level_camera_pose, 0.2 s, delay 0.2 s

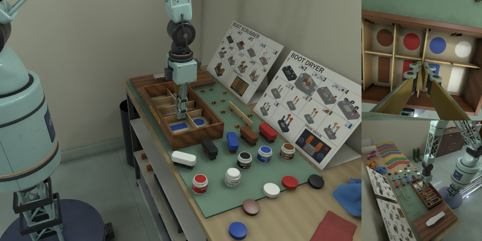R 2 669 1038, 0 100 0, 39 0 -92, 3. Base. Camera 1525, 0 56 83, 100 0 0
R501667510500600500539500408003 B500500500

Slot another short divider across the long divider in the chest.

R501668510499600500539500408021
